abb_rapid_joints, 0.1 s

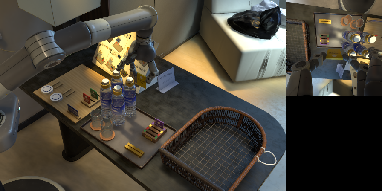R joints 21 48 58 68 -69 101 -131, 698 111 1091, -2 2 -100, -65 76 3, 47, tips 0 -36 176, 30 108 170, 0 34 178, -30 108 169. Torso joints 749. Base. Camera 486 -960 1934, 15 74 -66, 98 -18 2
MoveAbsJ [21.2,47.9,58.4,67.7,-69.3,101.3,-131.1], vmax, fine, tool0;
g_MoveTo 46.9;
Set_thumb [0.0,-35.9,175.9];
Set_index [30.3,107.7,169.8];
Set_middle [0.0,34.3,178.0];
Set_ring [-30.3,108.0,169.4];
Set_torso [749.3];
Set_base [0.0,0.0,0.0];

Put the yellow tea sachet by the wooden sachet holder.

MoveAbsJ [18.5,53.1,54.4,59.4,-71.5,102.1,-136.6], vmax, fine, tool0;
g_MoveTo 32.3;
Set_thumb [0.0,-31.2,174.5];
Set_index [30.3,107.6,169.8];
Set_middle [0.0,27.9,176.5];
Set_ring [-30.3,108.1,168.6];
Set_base [-0.1,0.0,0.0];
